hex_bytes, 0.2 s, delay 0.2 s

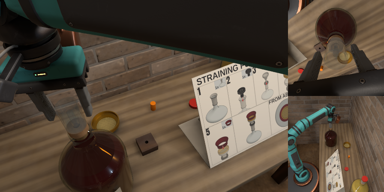R -159 268 243, 0 100 0, -100 0 -9, 60. Camera 619, -5 70 71, 100 7 0

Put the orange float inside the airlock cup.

7DD7F269C800800800738
